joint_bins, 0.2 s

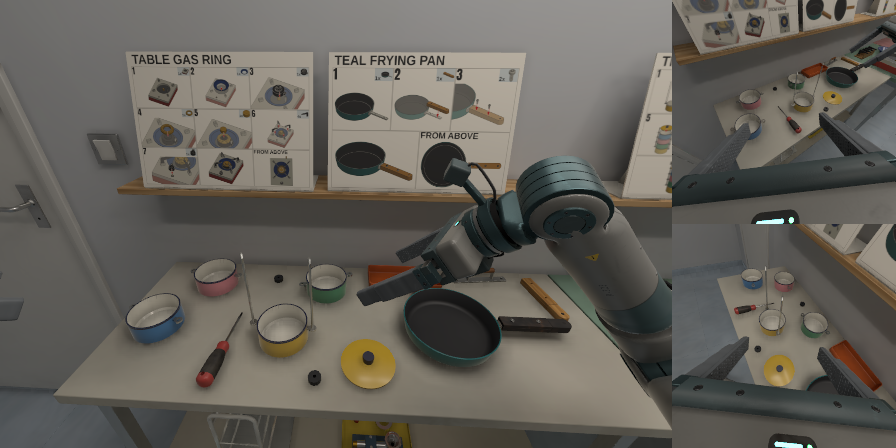R joints 68 31 -36 131 -101 95 26, 529 -40 265, 36 60 -71, 86 -51 0, 128. L joints -23 67 79 131 -66 90 8, 373 463 319, 67 -46 -58, -46 -87 15, 128. Torso joints 630. Base. Head 5 28. Camera 142 15 563, 88 8 -47, 9 -100 0

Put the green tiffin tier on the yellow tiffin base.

127 128 128 127 128 128 127 255 128 129 127 128 128 127 128 255 128 121 140 134 128 128
